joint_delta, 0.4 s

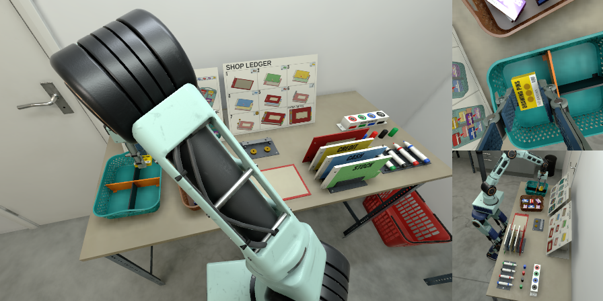R joints -57 38 -22 84 16 61 117, 441 381 100, 0 1 -100, -100 -8 0, 37. Torso joints 332. Base. Camera -2 128 615, 66 -6 -75, -9 -100 0

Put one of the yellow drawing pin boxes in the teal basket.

R509544515527517430486499 B500500500
